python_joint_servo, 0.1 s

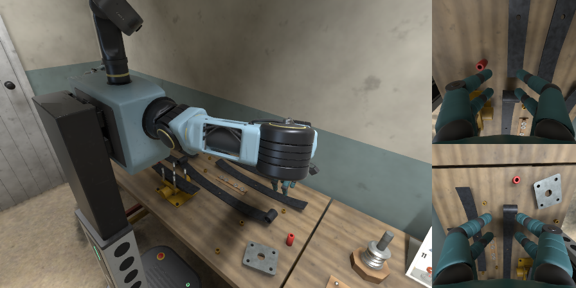R joints 17 102 -33 117 -86 70 21, 361 -432 208, 0 0 -100, -100 0 0, 38, tips 19 -27 131, 19 27 131, -19 27 131, -19 -27 131. L joints 89 61 -118 131 -110 69 75, 328 197 127, 0 -1 -100, 100 1 -1, 38, tips 19 27 131, 19 -27 131, -19 -26 131, -19 27 131. Torso joints 792. Base. Camera -244 -630 740, 64 56 -52, 66 -75 2
right.servo_j([0.288, 1.788, -0.574, 2.040, -1.508, 1.226, 0.369])
right.gripper.move(0.038)
right.move_thumb(0.019, -0.027, 0.131)
right.move_index(0.019, 0.027, 0.131)
right.move_middle(-0.019, 0.027, 0.131)
right.move_ring(-0.019, -0.027, 0.131)
left.servo_j([1.558, 1.057, -2.057, 2.291, -1.914, 1.204, 1.307])
left.gripper.move(0.038)
left.move_thumb(0.019, 0.027, 0.131)
left.move_index(0.019, -0.027, 0.131)
left.move_middle(-0.019, -0.026, 0.131)
left.move_ring(-0.019, 0.027, 0.131)
torso.move(0.792)
base.move(0.000, 0.000, 0.000)

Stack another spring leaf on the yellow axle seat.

right.servo_j([0.288, 1.787, -0.573, 2.040, -1.509, 1.228, 0.370])
left.servo_j([1.496, 1.175, -2.116, 2.159, -1.972, 1.089, 1.109])
left.move_middle(-0.019, -0.027, 0.131)
